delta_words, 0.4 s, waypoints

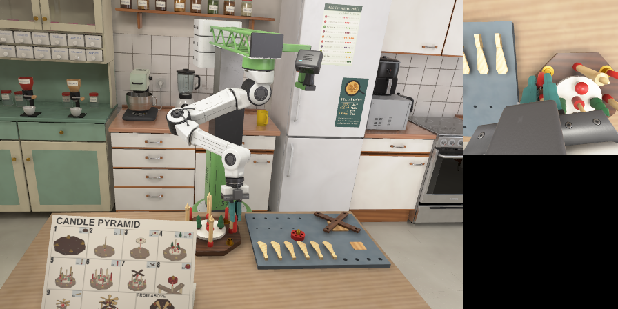R 55 696 1151, 7 96 -25, -96 0 -27, 13. Base. Camera 834, 2 36 93, 100 -6 0

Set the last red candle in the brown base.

R left 15 down 27 away 4 tipaway 0 close 12 B500500500
